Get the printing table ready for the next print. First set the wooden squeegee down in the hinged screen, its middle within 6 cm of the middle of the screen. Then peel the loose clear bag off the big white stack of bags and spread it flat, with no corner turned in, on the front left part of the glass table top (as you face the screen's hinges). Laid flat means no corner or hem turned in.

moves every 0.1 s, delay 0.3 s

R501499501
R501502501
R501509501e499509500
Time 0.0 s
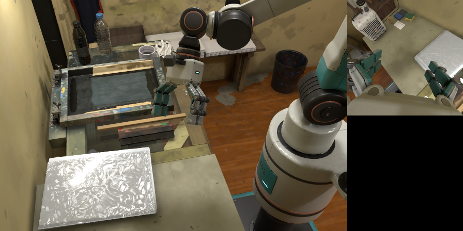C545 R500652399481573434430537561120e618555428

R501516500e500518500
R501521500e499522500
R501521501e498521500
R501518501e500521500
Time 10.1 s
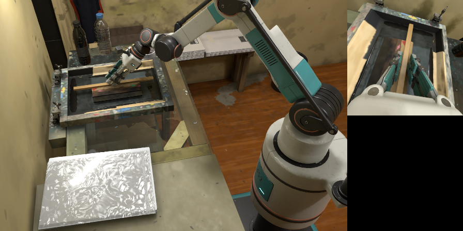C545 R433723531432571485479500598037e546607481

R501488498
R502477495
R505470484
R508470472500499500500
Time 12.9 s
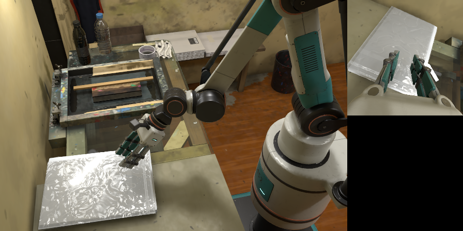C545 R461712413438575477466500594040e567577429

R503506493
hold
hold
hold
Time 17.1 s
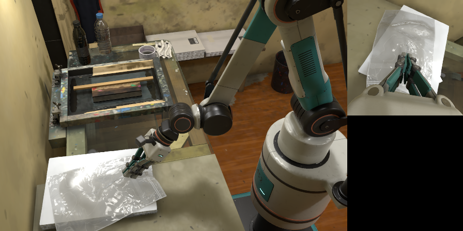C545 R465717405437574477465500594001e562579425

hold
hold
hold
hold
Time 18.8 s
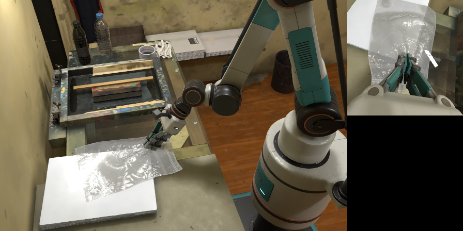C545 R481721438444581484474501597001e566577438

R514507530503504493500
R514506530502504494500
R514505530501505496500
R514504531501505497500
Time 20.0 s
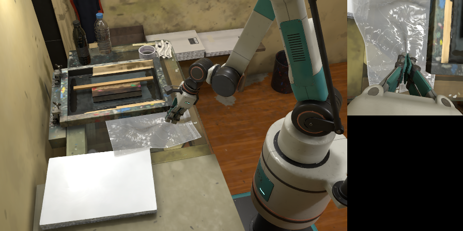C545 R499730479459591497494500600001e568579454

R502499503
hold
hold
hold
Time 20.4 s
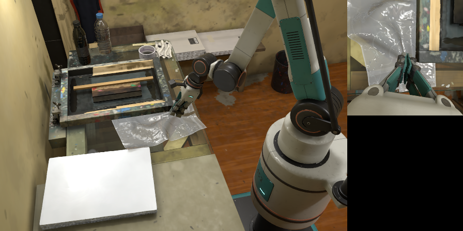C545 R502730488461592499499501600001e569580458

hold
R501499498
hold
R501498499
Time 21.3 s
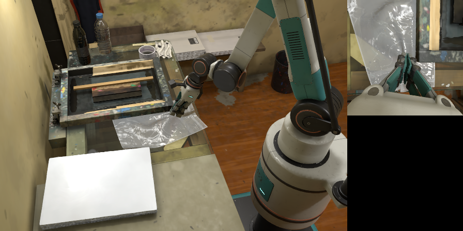C545 R502730487461592500500500600001e569580457

R497499498500514499500
R498499498500512500500
R499498499500508500500
hold
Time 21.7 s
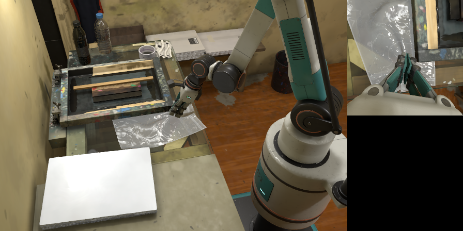C545 R501731487462593505514500599001e568580455

R500499499500501500500
hold
hold
hold
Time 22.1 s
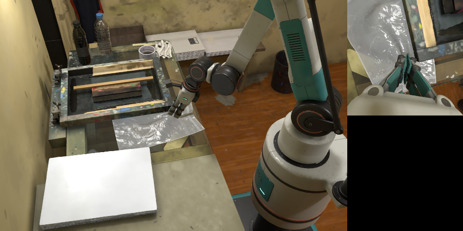C545 R501730487463593509523500597001e568579454

hold
hold
R500498500500503500500
R499498500500506500500
R499499500500507500500
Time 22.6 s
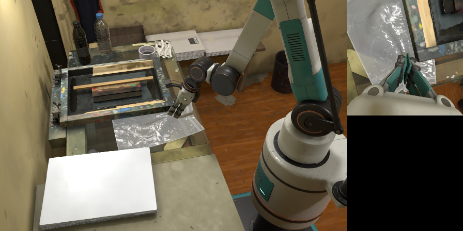C545 R500731487463593509523500597001e568579454

R499499501500506500500
hold
hold
hold
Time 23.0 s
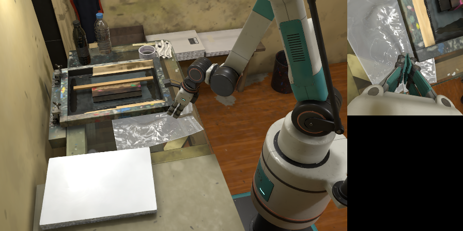C545 R500731487464593512531500595001e567579453

R501498499500500500510
hold
hold
R501499500
R501499500501500500510
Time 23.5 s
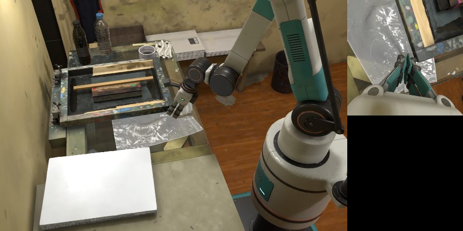C545 R499730487465593512533500595008e567579453

R500494496
R498488492500500500515
R498481491
R499475492500500501527
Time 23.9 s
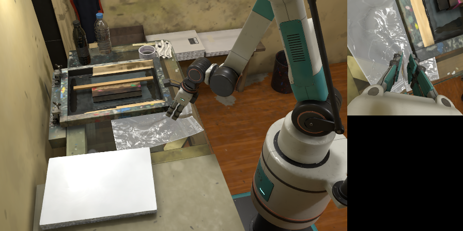C545 R499730487465593513533499595021e567579453

R504467492500497501500
R508461493500493500534
R512460494500489500500
R513461494500488501520
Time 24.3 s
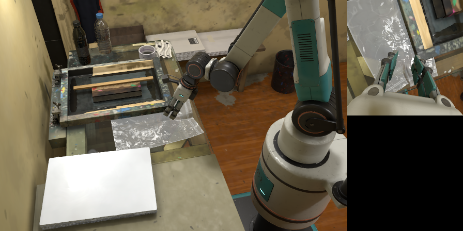C545 R499719483465593512531500595059e580573445

R511469496500490501500
R508479497500493501500
R504489499
hold
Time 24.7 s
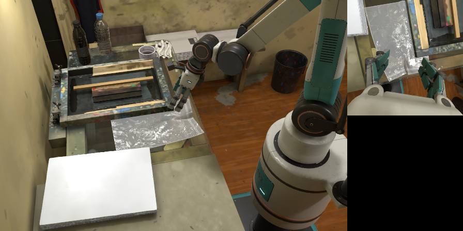C545 R503704480464593506517500599090e596569436

hold
R501499500
hold
R503502501500498499488
R505509503500495498500
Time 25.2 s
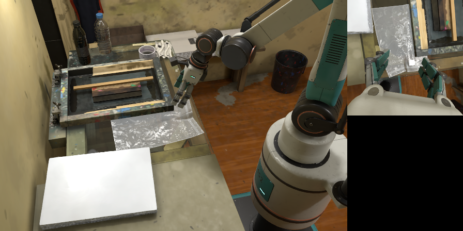C545 R505700480463593505513500599090e603568433

R507518506500491497466
R509526509501487496500
R510530510501485495469
R510529509500485494500
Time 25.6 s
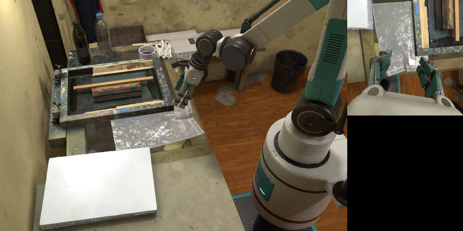C545 R506704481464593503507500600073e601568434

R509528507500488495488
R506526505
R504524503500498499500
R502520501
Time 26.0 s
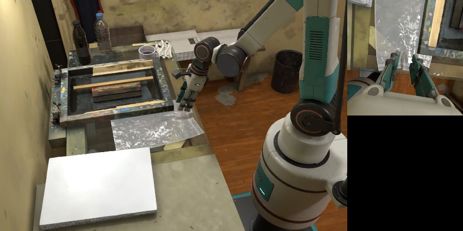C545 R510719485472596496484500599032e584572447

R501514499
R501506499
hold
hold
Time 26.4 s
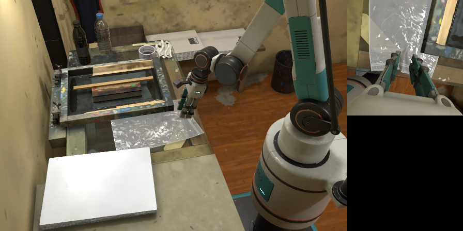C545 R511728486473596495482500598032e576576454

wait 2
R501498499500501500500
R501499498
R501501499
R501503500
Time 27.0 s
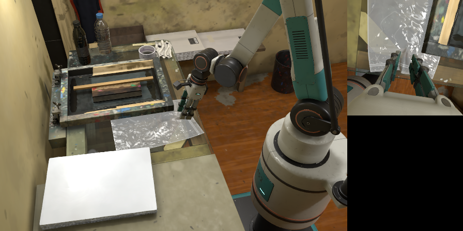C545 R511729486473596495482500598032e574577455

R501503500
R501503499
R501503499
R500503500
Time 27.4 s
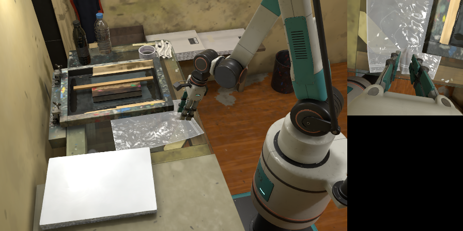C545 R511730486473596495483500599032e573578456

R501499500
hold
hold
hold
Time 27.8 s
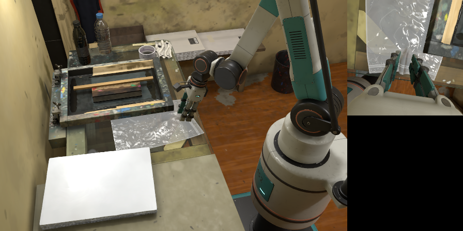C545 R511731486473596495483500599032e572578457

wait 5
R500499499500500500506
hold
R501500499
hold
R501501499500500500507
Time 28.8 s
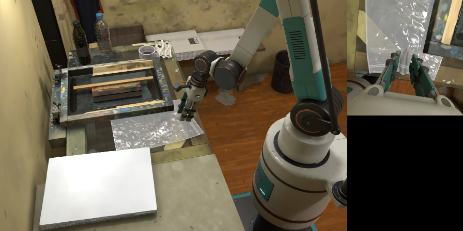C545 R511731486473596495483500599035e572578456

hold
hold
hold
R501500499500500501507
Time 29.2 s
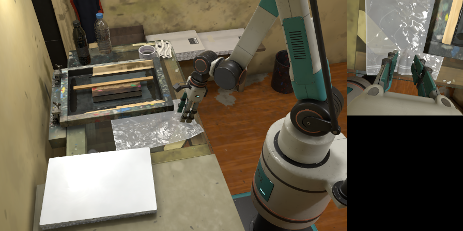C545 R511731485473596495483500599045e571579457

hold
R501500499
hold
R501501499500500500506
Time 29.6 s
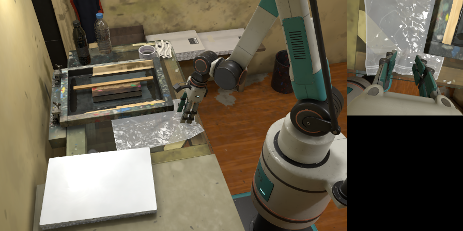C545 R511731485473596495483500599052e572579457

hold
hold
hold
R501500499500500500507
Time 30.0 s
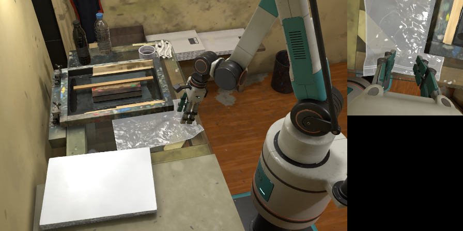C545 R511731485473596495483500599058e571579457

hold
hold
R501500499
R501500499501500501506
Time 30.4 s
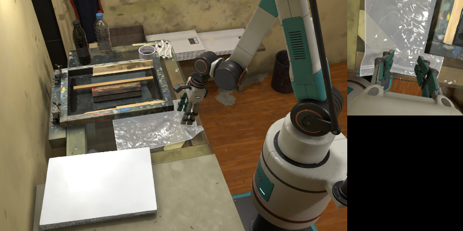C545 R511732485474596495483500598065e571579457

hold
R500500499
hold
hold
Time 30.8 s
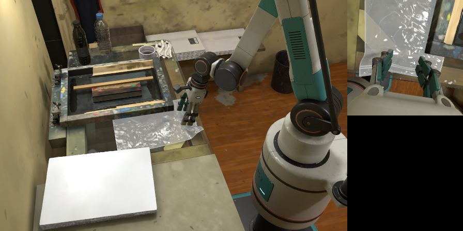C545 R511732485473596496483500598072e571579457

hold
R501500500
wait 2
R501489499
R501476499500500500505
R500464499499500503500
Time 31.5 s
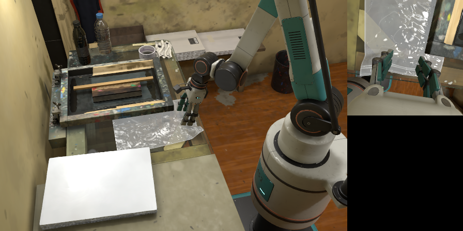C545 R511732485473596496483500598072e571579457

R498456499499500505514
R497453499499500507500
R495456498499500509504
R496466498499500508500
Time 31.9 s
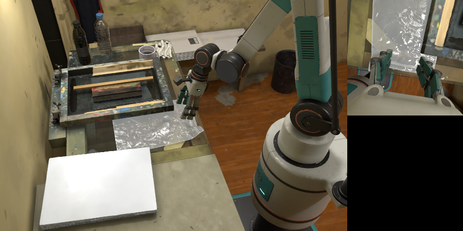C545 R511720485471596495483500598081e580574450

R497477499499500505500
R499488500499500503500
hold
hold
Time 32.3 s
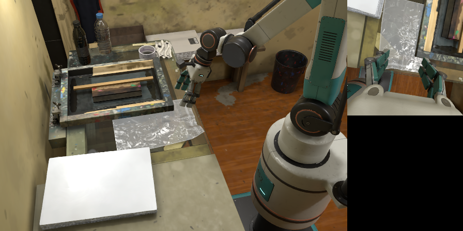C545 R509703484461592493483500598089e599568437

hold
hold
hold
hold
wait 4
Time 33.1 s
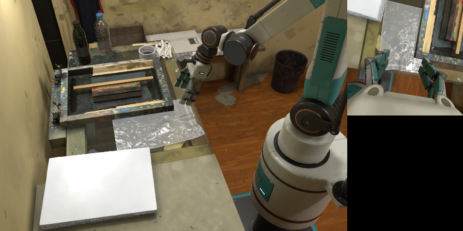C545 R509702484460591492483501598089e600568436

hold
hold
hold
hold
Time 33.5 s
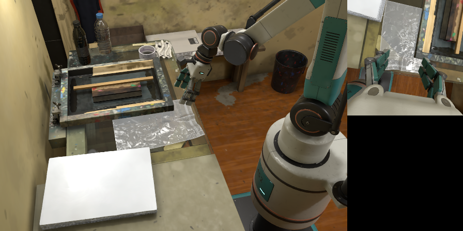C545 R509702484460591492483501598089e600568436

hold
hold
hold
hold
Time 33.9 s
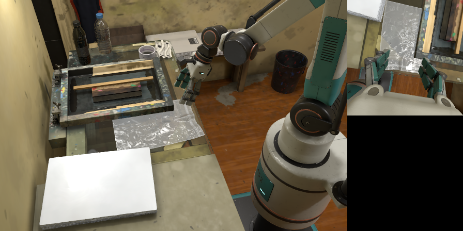C545 R509702484460591492483501598089e600568436

done
